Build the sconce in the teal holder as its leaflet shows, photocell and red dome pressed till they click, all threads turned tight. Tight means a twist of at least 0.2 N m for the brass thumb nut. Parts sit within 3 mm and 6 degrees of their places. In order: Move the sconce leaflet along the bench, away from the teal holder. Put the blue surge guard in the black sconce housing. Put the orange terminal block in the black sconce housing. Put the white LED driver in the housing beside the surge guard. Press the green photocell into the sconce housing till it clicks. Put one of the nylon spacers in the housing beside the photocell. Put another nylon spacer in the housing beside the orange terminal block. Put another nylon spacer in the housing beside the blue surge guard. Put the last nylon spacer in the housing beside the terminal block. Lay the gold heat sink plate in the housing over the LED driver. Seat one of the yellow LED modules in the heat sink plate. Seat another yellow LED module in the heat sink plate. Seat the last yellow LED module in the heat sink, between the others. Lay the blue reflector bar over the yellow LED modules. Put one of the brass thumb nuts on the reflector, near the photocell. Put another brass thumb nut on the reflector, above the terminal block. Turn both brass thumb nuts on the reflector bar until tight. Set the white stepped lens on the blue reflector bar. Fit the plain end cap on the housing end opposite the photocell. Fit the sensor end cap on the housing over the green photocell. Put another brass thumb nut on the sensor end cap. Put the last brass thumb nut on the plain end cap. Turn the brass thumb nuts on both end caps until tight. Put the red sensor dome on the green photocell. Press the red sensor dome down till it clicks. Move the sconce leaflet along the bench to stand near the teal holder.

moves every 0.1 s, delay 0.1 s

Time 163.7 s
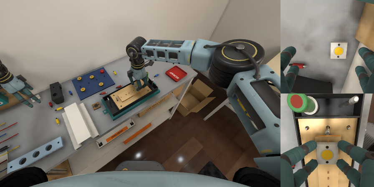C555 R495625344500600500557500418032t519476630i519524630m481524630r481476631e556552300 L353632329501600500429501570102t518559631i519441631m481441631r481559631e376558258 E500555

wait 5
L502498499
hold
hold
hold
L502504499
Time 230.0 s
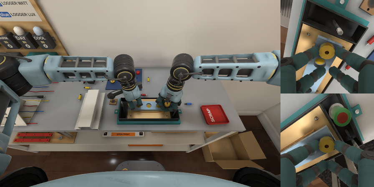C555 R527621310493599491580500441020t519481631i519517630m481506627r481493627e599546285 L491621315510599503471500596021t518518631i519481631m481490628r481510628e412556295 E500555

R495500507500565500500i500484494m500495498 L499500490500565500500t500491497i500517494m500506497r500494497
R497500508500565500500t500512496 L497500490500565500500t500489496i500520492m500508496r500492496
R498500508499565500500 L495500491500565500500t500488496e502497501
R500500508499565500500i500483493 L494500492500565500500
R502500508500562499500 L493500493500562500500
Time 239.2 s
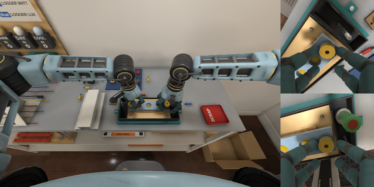C555 R529622309497599490597500478028t518478631i519522631m481521631r481479631e598546286 L490621316508599507435500576027t519522631i519478631m481478631r481521631e412556294 E500555

hold
hold
R499500499500505500500t500505500i500495500m500495500r500505500 L500500499500504501500t500495500i500505500m500505500r500495500
R498500500500512500500 L501500498500511501500
R495500501500532500500t500502500i500495500 L502500495500531500500t500497499i500504499m500504499r500496499
R493499503500553500500t500506498i500492498m500493498r500506498 L503500492500553500500t500491496i500515494m500513495r500486495
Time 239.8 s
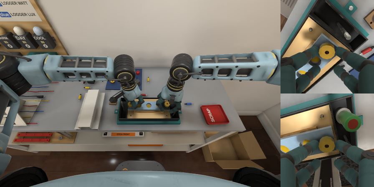C555 R529621309497599490596500474024t518480632i519520631m481519631r481481631e598546286 L490622316508599506439500579023t519519632i519480631m481481631r481519631e412556295 E500555

R492499505500568500500t500513495i500481492m500484493r500516493e501498499 L503500490500568500500t500484493i500525489m500522490r500478490e499498500
R493499507500574500500t500517493i500476488m500478489r500521490e500495499 L501499489500574500500t500485494
R495499508500575500500t500514494i500479490m500486493r500514493 L499499488500575500500t500485495i500524490
R496499509500576500500t500514495i500479491m500492497r500508497 L496499489500576500500t500487495i500522491m500508496r500492496
R499499510500576500500t500513496i500481492m500494498r500506498 L494499490500576500500i500520492m500506497r500494497
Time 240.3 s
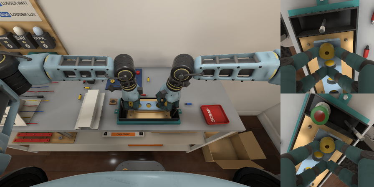C555 R526621312490599496538500407019t518482631i519518631m481505626r481494626e599545285 L491622312510600497525500597019t519517630i519482631m481494626r481505626e412555295 E500555

R501499510500572500500t500512496i500481493m500495498r500505498 L492499492500572500500t500489496i500518493m500505498r500495498
R501499507500551500500i500482493m500496498r500504498 L494499494500551500500i500517494m500504499r500497499
Rt501510497i500484494m500498499r500502499 L496499497500527500500t500490497m500503499
Rt501508498i500486495m500499500r500501500 Li500516494m500503499r500497499
Rt500507498i500487496m500501501r500499501 Lt500491497i500515494m500502499r500498499
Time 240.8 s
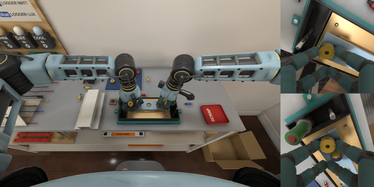C555 R526621316491599505452500412020t518483631i519519631m481506627r481493627e599545285 L488621309504599491591500542020t519517630i519481631m481493627r481506627e413556295 E500555

Rt500506498i500488496m500501501r500499501 Lt500492498i500514496m500501500r500499500
Ri500490497m500502501r500498501 Lt500493498i500513496m500499500r500501500
R499499499501498500500t500503499i500495498m500501500r500499500 L500499499500497500500t500496499i500507498m500501500r500499500
R499499498501493500500t500501500i500499500m500499500r500501500 L500499499500493500500t500500499i500500499m500501500r500499500
R499498496500478500500t500498500i500502500m500501500r500499500 L502498501500478500500t500502500i500498500m500499500r500501500
R498498493500456500500t500496500i500504500m500504500r500496500e499499501 L504498503500457500500t500504500i500496500m500496500r500504500e498497501
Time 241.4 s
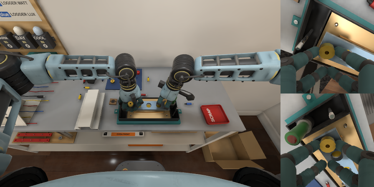C555 R526621316491599505454500411022t519482631i519520631m481508628r481491628e599545285 L488621309504599491590500543022t519518631i519480631m481493628r481507628e413556295 E500555

R499497490500438499500t500496500e499500501 L506497506500438500500
R500498488500428500500e499500501 L506498508500428500500
R502499488500425500500t500499500i500499500m500507502r500494502e497501502 L504498509501425500500t499500500i500501500m500493502r500507502
R504500489500425500500m500508502r500492502 L502500509501425500500m500491503r500509503
R507501491500425500500m500508502r500492502 L499500510501425500500i500501500m500492503r500509503
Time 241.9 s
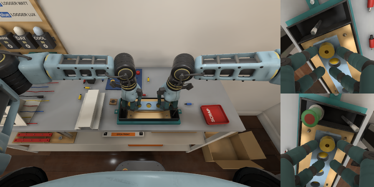C555 R526621312490599496535500406030t519478631i519523632m481512629r481487629e599545285 L491621312509599497529501596029t519522631i519477631m481488628r481512628e412555295 E500555

R508501492500425500500m500506502 L497502509500424500500m500494502
R508502494500438500500m500504501r500497501 L497502507500437499500r500504501
R505501496500461500500r500498501 L498501504500461499500
R502500498 Lm500498500
hold
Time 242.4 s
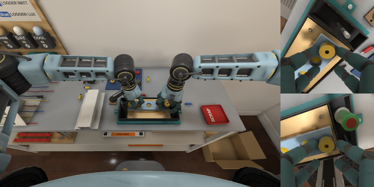C555 R529621309497599490597500475028t519478631i519522632m481521631r481479631e598546286 L490621316508599506437500578027t518522631i519478631m481479631r481521631e412555295 E500555

hold
hold
R499500499500505500500t500505500i500495500m500495500r500505500 L500500498500505501500t500495500i500505500m500505500r500495500
R498499500500513500500 L501500497500513501500
R495499501500533500500t500503500i500498499m500498500r500502500e500498500 L502500494500533500500i500505500m500505500
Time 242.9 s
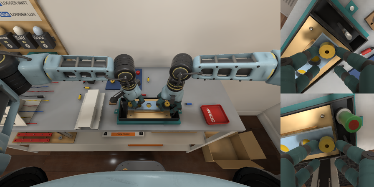C555 R529621309497599490597500477024t519480631i519520632m481520631r481480631e598546286 L490621316508599506436500577024t518519631i519480631m481480631r481519631e412555295 E500555

R493499503500553500500t500505498i500491496m500493497r500507497e499496500 L503499492500553500500t501494497i500511496m500509496r500490496
R492500505500568500500t500512495i500480492m500484493r500517493 L502499489500568500500t500486494i500522490m500519491r500481491
R493500507500574500500t500516493i500475489m500478490r500523489 L501500488500574500500t500484493i500525488m500521490r500479489
R495499508500576500500r500517492 L498499488500575499500t500486495i500523490m500513494r500487494
R496499509500576500500t500516494i500475489m500489495 L496499489500576499500t500485495i500523490e503499501
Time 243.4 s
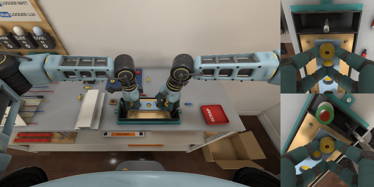C555 R526622311491599495548500412019t519482630i519518631m481506626r481495626e599545285 L491622313510600498514500599019t518517630i519482631m481494626r481505626e412555295 E500555

R499499510501576500500t500515495i500476490m500491496r500510496 L493499490500576500500t500486495m500508497e502496501
R501499509501572500500t500514495i500477490r500509496 L492499492500572500500i500521491r500492497
R501499506500551500500t500513495i500478491m500492497r500508497 L494499495500551500500t500488496i500520492m500506498r500494498
R500499503500527500500t500512496i500480492m500494498r500506497 L496499497i500519493m500505498r500495498
Rt500511496i500482493m500496498r500504498 L498499499500509500500t500490496i500517493m500504498r500496498
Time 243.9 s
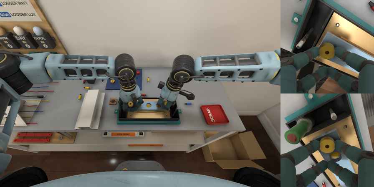C555 R526622315491599505454500411020t519482630i519518631m481506627r481494627e599545285 L488622309504599490590500544019t519517630i519482631m481494627r481506627e413555295 E500555

Rt500510497i500483494m500497499r500503499 Lt500494498i500511496m500498501r500502501
Rt500509497i500484495m500498499r500502499 Lt500497499i501507498m500494502r500506502
Rt500508497i500485495m500499499r500501499 Lm500494502
R499499499500497500500t500504499i500492498m500499500r500501500 L500499499500497500500t500498500i500504499m500499501r500501501
R499499498500492500500t500501500i500500499m500499500r500501500e500497500 L501499500500492500500t500499500i500501500m500504499r500497499
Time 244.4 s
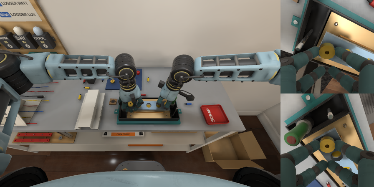C555 R526622316491599505451500413020t519482631i519518631m481507627r481493627e599545285 L488622309504599490591500541021t519518631i519481631m481489629r481510629e413555295 E500555

R499498496500476500500t500498500i500502500m500502500r500498500 L502498501501477500500t500502500i500498500m500502499r500498499
R498498493500455500500t500496500i500504500m500504500r500496500 L505498504501455500500t500503500i500497500m500499499r500501499
R499498490500437500500 L506497506501437500500
R500498489500428500500t500498500 L506498507500428500500m500498500r500502500
R503499488500425500500t500501500i500499500m500507502r500493502e499500501 L504499509500426500500m500494502r500507502
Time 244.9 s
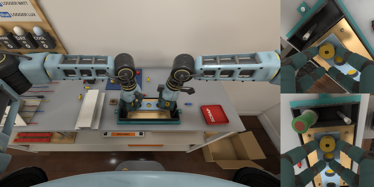C555 R526621313489599500504500400029t519478631i519522631m481510628r481490628e599545285 L490621311508600494557500582027t519521631i519478632m481490628r481510628e413555295 E500555

R505500489500425500500t500501500i500499500m500509503r500491503 L501500509500425500500m500492503r500509503
R507500491500425500500m500509503r500491503 L499500510500424500500m500491502r500509502
R508501492500425500500r500494502 L497501509500424500500m500493502r500507502e502498501
R507501494500437500500t500499500r500496501 L497501507500438499500
R504501496500461500500m500502500 L497501504501462500500
